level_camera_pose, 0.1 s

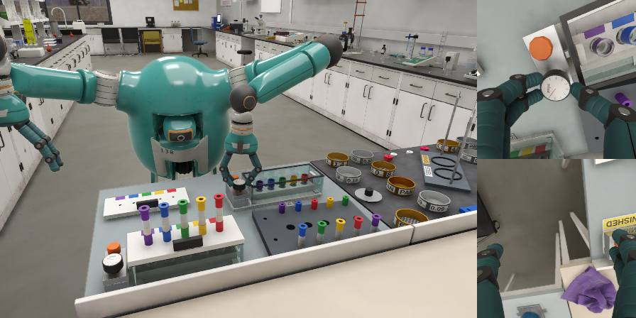R -455 290 603, 0 100 -1, 99 0 15, 126, tips 0 -75 146, 12 74 147, -12 74 147. L 6 436 812, -3 100 1, 99 3 -10, 32, tips 0 25 146, 12 -24 147, -12 -23 147. Camera 527, 0 41 91, 100 -1 0
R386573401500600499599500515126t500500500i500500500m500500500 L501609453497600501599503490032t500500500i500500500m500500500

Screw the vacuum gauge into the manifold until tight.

L501609453498600502583503444015t500485495i500513497m500513496
